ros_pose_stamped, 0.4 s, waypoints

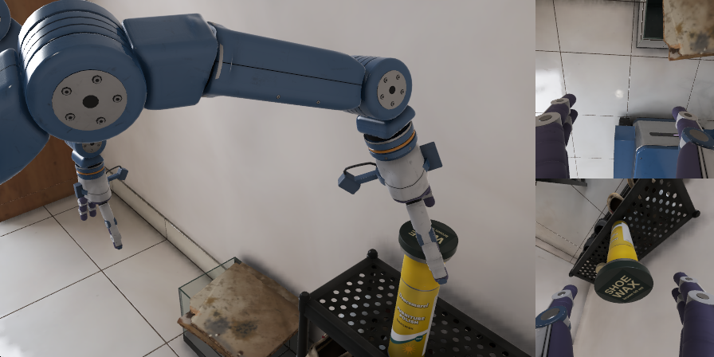R 724 -489 752, 33 -28 -90, 71 71 4, 126, tips 0 -75 145, 12 74 147, -12 74 147. L 546 225 440, 0 0 -100, 0 -100 0, 126, tips 0 75 145, 12 -74 147, -12 -74 147. Camera 174 -793 1207, 55 64 -53, 76 -65 0
right_pose: {position: {x: 0.7241, y: -0.4890, z: 0.7517}, orientation: {x: 0.376, y: 0.900, z: -0.066, w: 0.209}}
right_gripper: {position: 0.1261}
right_thumb: {thumb_x: 0.0000, thumb_y: -0.0752, thumb_z: 0.1454}
right_index: {index_x: 0.0115, index_y: 0.0744, index_z: 0.1467}
right_middle: {middle_x: -0.0115, middle_y: 0.0742, middle_z: 0.1467}
left_pose: {position: {x: 0.5456, y: 0.2246, z: 0.4401}, orientation: {x: -1.000, y: 0.000, z: 0.002, w: 0.000}}
left_gripper: {position: 0.1261}
left_thumb: {thumb_x: 0.0000, thumb_y: 0.0752, thumb_z: 0.1454}
left_index: {index_x: 0.0115, index_y: -0.0741, index_z: 0.1465}
left_middle: {middle_x: -0.0115, middle_y: -0.0741, middle_z: 0.1465}

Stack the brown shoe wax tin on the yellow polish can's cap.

right_pose: {position: {x: 0.7031, y: -0.4834, z: 0.8117}, orientation: {x: 0.375, y: 0.900, z: -0.072, w: 0.212}}
right_thumb: {thumb_x: 0.0000, thumb_y: -0.0753, thumb_z: 0.1453}
right_index: {index_x: 0.0115, index_y: 0.0744, index_z: 0.1466}
right_middle: {middle_x: -0.0115, middle_y: 0.0741, middle_z: 0.1467}
left_pose: {position: {x: 0.5466, y: 0.2248, z: 0.4398}, orientation: {x: -1.000, y: 0.000, z: 0.001, w: 0.000}}
